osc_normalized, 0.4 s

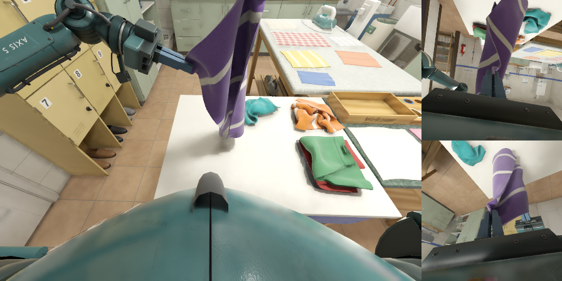R 483 -89 1297, 42 25 -87, -87 40 -30, 4. L 466 54 1158, 0 -91 -41, 100 -3 6, 3. Base. Head 0 52. Camera 105 0 1332, 62 0 -78, 0 -100 0

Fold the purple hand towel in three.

[0.133, -0.029, -0.106, 0.121, -0.022, 0.236, 1.00, 0.176, 0.152, 0.151, 0.277, -0.085, 0.020, 1.00, 0.000, 0.000, 0.000, 0.000, 0.000]
